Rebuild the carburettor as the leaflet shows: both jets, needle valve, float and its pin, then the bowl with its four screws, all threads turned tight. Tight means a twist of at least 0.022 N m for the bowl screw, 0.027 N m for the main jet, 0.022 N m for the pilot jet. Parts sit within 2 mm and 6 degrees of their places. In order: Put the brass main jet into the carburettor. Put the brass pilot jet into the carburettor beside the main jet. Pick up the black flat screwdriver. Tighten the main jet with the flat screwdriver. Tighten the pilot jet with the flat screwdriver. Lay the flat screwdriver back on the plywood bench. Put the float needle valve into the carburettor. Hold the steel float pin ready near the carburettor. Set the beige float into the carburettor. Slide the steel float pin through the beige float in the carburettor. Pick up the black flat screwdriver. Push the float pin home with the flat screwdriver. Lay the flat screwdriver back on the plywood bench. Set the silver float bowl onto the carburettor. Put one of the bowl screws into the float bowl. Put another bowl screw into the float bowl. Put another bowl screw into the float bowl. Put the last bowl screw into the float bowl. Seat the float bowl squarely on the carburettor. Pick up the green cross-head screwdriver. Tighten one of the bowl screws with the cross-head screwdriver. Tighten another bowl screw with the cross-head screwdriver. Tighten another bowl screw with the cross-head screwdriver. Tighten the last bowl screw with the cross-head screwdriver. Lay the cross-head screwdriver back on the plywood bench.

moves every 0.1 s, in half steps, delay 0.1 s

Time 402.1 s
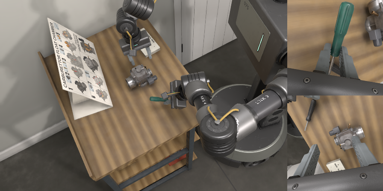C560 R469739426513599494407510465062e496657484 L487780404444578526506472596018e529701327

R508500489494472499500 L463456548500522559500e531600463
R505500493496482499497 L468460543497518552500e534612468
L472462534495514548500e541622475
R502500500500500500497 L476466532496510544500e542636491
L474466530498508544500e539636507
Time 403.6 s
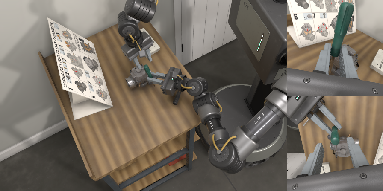C560 R472741422515599493419508443044e496658482 L473762422411519541542500591018e540749326

R507544497500500498497
R507544497
R507536497
R504522499
hold
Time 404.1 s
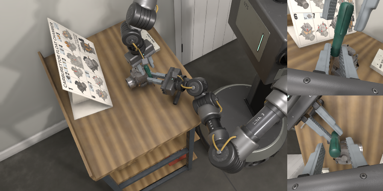C560 R473751422516598493419509442041e494663481 L473762422411520541542500591018e540749326

hold
hold
R500500500500500500460
hold
hold
hold
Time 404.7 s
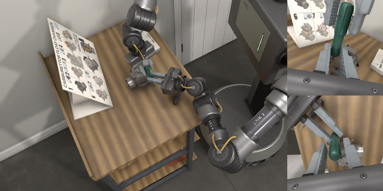C560 R473752422516598493419509442018e493663481 L473762421411520541542500591018e540749326

hold
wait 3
L500498502500500502520
hold
hold
hold
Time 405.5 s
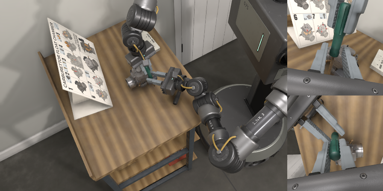C560 R473752422516598493419509442018e493663481 L473762422411519541542500591038e540749326

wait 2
L509498496
L522496490
L538492482
L549488478
L549488478
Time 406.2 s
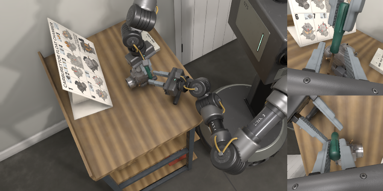C560 R473752422516598493419509442018e493663481 L478761419411519541542500591038e545752324

L542490481
L526494488
L513498494
L502500498500500500500
hold
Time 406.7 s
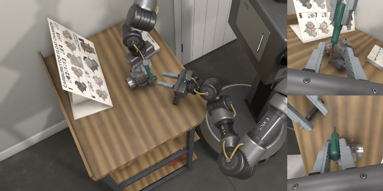C560 R473752422516598493419509442018e493663481 L485760416411519541542500591038e549756322

hold
R491494506501494504500 L496508509493508493531
R477488512503488509500 L493518519486518485500e448378472
R457478523503478515500 L486528524481526480500e430320473
R441472532505472519500 L484540523476534475500
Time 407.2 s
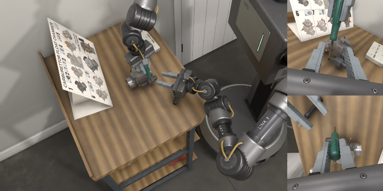C560 R470750423513599495422507438018e495661480 L484762419415526546549502587050e541738318

R437470535505468519500 L479548525474542473500
R441474532505472517500e511484496 L479554529473550469500
R459482523504480513500 L481552529477552469500
R480492511503490507500 L486542524482548474500
L491538519489540482500
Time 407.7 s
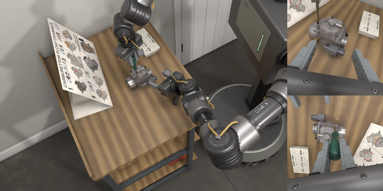C560 R458745430501600499436500424018e497657480 L480772425441549564575504566069e532711322

L494540513494528489500
L497544508499516496500
L499544504500508498500
L500532502
L500514502
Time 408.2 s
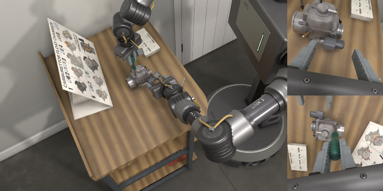C560 R457745430500600500437500422018e498657479 L478783428461557572588500547069e528714327

hold
hold
L500500500
L500500500500500500490
L495506507498498500500
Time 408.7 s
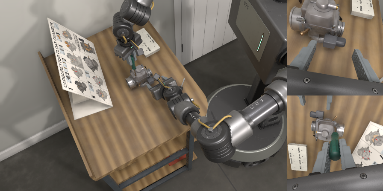C560 R457745430500600500437500423018e498657479 L478784428461557572588500547069e528714327

L488516520
L485522530e480514533
L485524530e480512535
L485522526e485514528
L488520524
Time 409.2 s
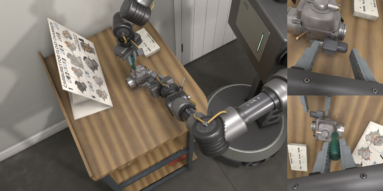C560 R457745430500600500437500423018e498657479 L475789434461558572588500548059e524717334

L491514519
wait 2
L500500500
hold
L500500500500500500497
L502500500500500500496
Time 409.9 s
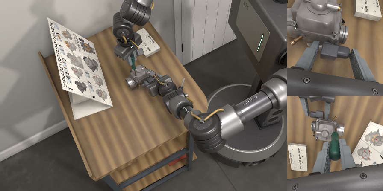C560 R457745430500600500437500423018e498657479 L473791436461558572588500548059e523719337

hold
hold
L500500500500500500497
hold
L500500500500500500497
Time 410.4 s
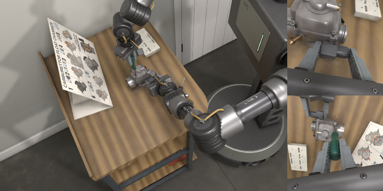C560 R458745430500600500437500423018e498657479 L474791437461558572588500548052e523719337

hold
hold
L500498500500500502496
L500498500500500502509
hold
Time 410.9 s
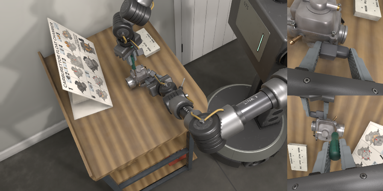C560 R457745430500600500437500423018e498657479 L474791437461558572588500548051e523719336

hold
hold
L500500500500500500509
hold
hold
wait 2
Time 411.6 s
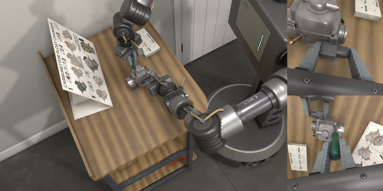C560 R457745430500600500437500423018e498657479 L474791437461558572588500548051e523719337

hold
L500500500500498500490
hold
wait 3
R500514500
R500528498
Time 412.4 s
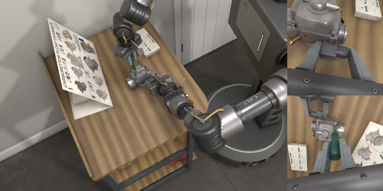C560 R457745430500600500437500423018e498657479 L474791437460557572587500548050e523719337

R500536498e481526503
R500530498e479530506
R500520500e484522507
Re495508503
hold
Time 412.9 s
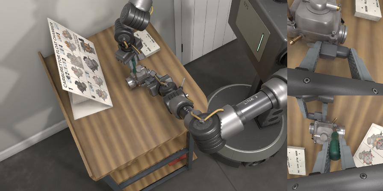C560 R457752430500600500437500423018e494662480 L474791437460558572587500548050e523719336

R502500500
R500502500
R500504500
R500506500
R500508500
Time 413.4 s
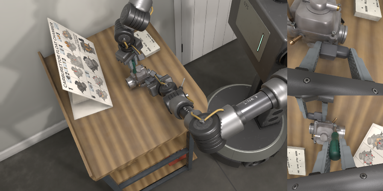C560 R458752430500600500437500423018e494663480 L474791437460558571587500548050e523719337

R500506500
hold
hold
R500504500500548500500
R500506500500594500500
R500506500498626500500
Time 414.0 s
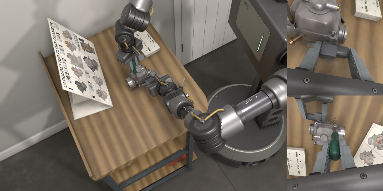C560 R458753430500600500431500428018e493663480 L474791437460558571587500548050e523719337

R500506500498626500500
R500506500498628500500
R500506500500628498500e489522504
R500506500498628498500e493512505
R500506500500630500500e498506502
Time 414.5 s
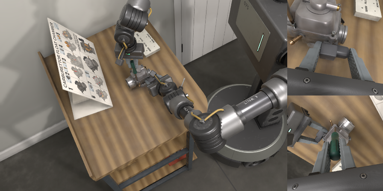C560 R457753430500600500406500535018e490670482 L474791437460558571587500549050e523719337

R500506500500630500500e498504500
R500506500500628500500e498504502
R500506500500628500500e498504502
R502506500500628500500e500500502
R500506500500628500500e498506502
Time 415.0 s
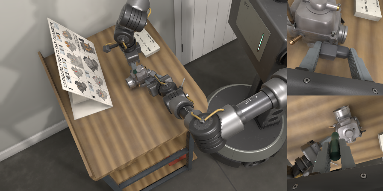C560 R458753430500600500486500599018e489670482 L474791437460558571587500549050e523719337

R500506500500628500500e498504502
R500506500500628500500e500502500
R500506500500630500500e500500500
R500506498500630500500e500502500
R500506498500628500500e500502500
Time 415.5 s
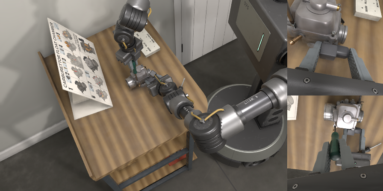C560 R458753430500600500580500559018e489670483 L474791437460558571587500549050e523719337

R500506498500626500500e500502500
R500506500500628500500e498504502
R500506500498628500500e497502504
R500506500498622500500
R500506500500582500500
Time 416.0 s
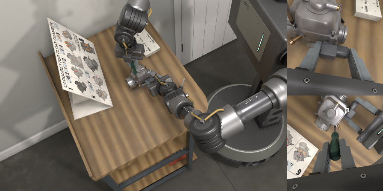C560 R458753430500600500591500459018e489670483 L474791437460558571587500549050e523719337

hold
R500506500500508500500
R500504500
R500498500
R500494498
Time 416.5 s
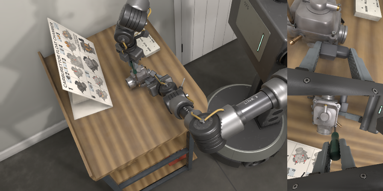C560 R458753430500600500578500437018e489671483 L474791437460558571587500549050e523719337

R500490498
R500492500500492500500
R500494500500452500500
R500498500500408500500
R502498500500382500500
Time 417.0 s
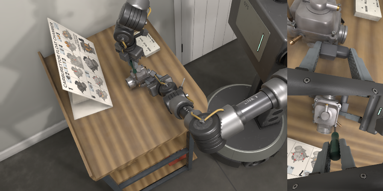C560 R458752430500600500584500446018e489670483 L474791437460558571587500549050e523719337

R502500500500374500500e515472495
R500500500500374500500
R500498502500374500500
R500498502500376500500
R500498502500374500500e506490499
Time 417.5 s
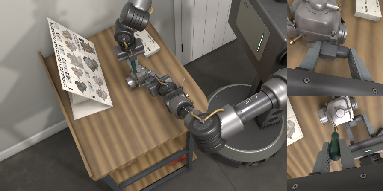C560 R458751430500600500585500553018e494663481 L474791437460558571587500548050e523719337

R500500500500372502500e500500502
R500500500500374502500e498502502
R500500500500372500500e500500500
R500500500500372500500e500500498
R500500500500374500500e498502500
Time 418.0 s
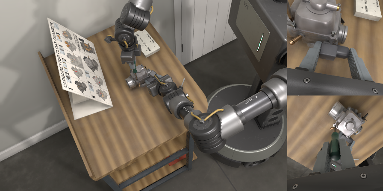C560 R458751430500600500493500600018e494663481 L474791437460558571587500549050e523719337

R498500500500372500500e500500500
R498498500500374500500e500500500
R500500500500374500500e500500500
R500500500500374500500e500500500
R500500500500374500500e502498500
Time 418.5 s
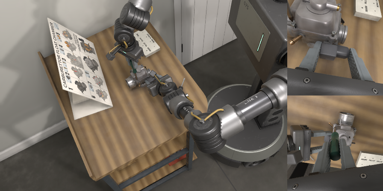C560 R458751430500600500414500552018e494663481 L474791437460558571587500548050e523719337

R500500498500374500500e500502500
R500498498500372500500
R500498500500372500500e500500500
R502498500500380500500
R502500500500420500500
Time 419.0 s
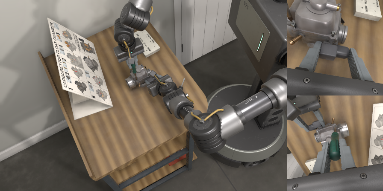C560 R457751430500600500414500450018e494662480 L474791437460558572587500548050e523719337

R500500500500466500500
R500500500500494500500
R500502500
hold
R500504500
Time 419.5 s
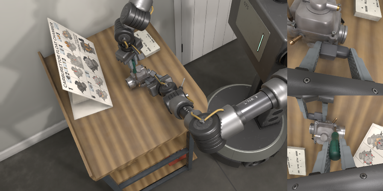C560 R458752430500600500437500423018e495661480 L474791437460558571587500548050e523719337

R500506500
R500508500
R500506500
hold
hold
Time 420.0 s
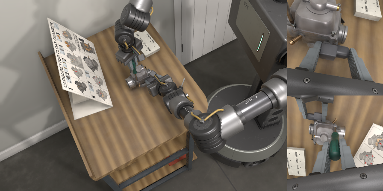C560 R458753430500600500436500423018e494662480 L474791437460558571587500549050e523719337

R500504500500546500500
R500504500500594500500
R500506500500624500500
R500506502498628500500
R500506502498628500500
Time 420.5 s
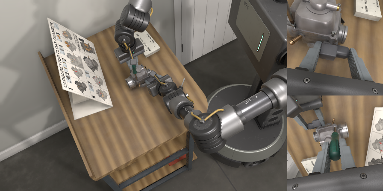C560 R458753430500600500404500472018e491667481 L474791437460558571587500549050e523719337

R500504502498630500500
R500504500500628500500e491518503
R500504500500628498500e498504498
R500504500500628500500e500498498
R500504500500628500500e498502500
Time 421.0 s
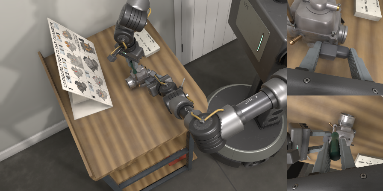C560 R457753430500600500422500563018e489670483 L474791437460558572587500549050e523719336

R500504500500630500500e498504500
R500504500500630500500e498506500
R500504500500628500500e500502502
R500504500500628500500e500500500
R500504500500628500500e500500500
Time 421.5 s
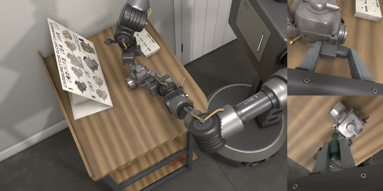C560 R458753430500600500518500598018e489670483 L474791437460558571587500549050e523719337

R502504500500628500500e498502500
R502504500500628500500e500502500
R500504500500628500500e498504500
R500504500500628498500e498506498
R500504500500628498500e500500498
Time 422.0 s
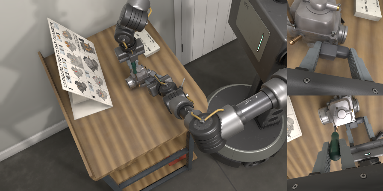C560 R458753430499600500595501531018e489670483 L474791437460558571587500549050e523719337

R500504500500628500500e502498500
R500504500500622500500e500500498
R500504500500580500500
hold
R500504500500508500500
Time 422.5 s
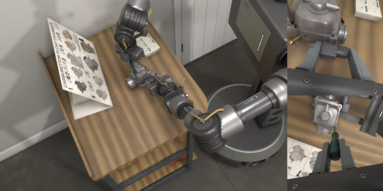C560 R458753430500600500578500438018e489670483 L474791437460558571587500549050e523719337

hold
R500498500
R500492500
R500490500
R502490498500492500500
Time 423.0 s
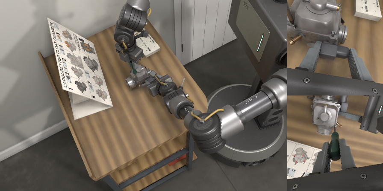C560 R458753430500600500578500437018e489670483 L474791437460558571587500549050e523719337

R502494498500452500500
R500498500500408500500
R500500502500380500500
R500500500500374500500
R500498500500374502500
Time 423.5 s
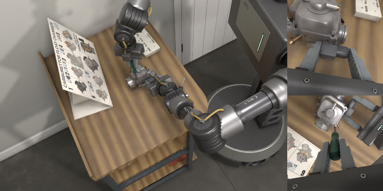C560 R458752430500600500598500482018e491667482 L474791437460558571587500549050e523719337

R502500500500374502500
R500498502500372500500e509486497
R500500502500372500500e505494497
R500500500500376500500e500500500
R500500500500374500500e500500500
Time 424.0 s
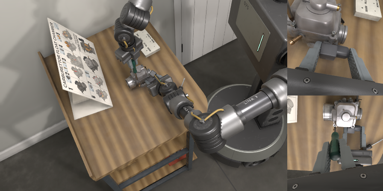C560 R458752430500600500555500584018e494663481 L474791437460558571587500549050e523719336

R500498500500372500500e500498500
R500500500500372502500e500498500
R500500500500372502500e500500500
R500498500500372500500e500502502
R500498500500374500500e500500498
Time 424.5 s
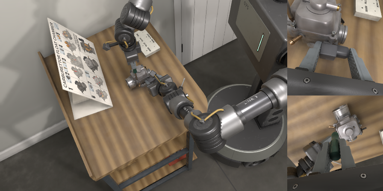C560 R458752430500600500462500592018e494663481 L474791437460558571587500549050e523719337

R500498500500372500500e500498498
R500500500500372500500e500500498
R500500500500374500500e498502500
R500500500500374500500e500500498
R500500500500374500500e500500500
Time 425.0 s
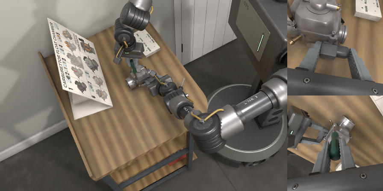C560 R458751430500600500400500500018e494663481 L474791437460558571587500549050e523719337

R500500500500374500500e502498498
R500500500500382500500e500500500
R500498500500420500500
R500498500500464500500
R500500500
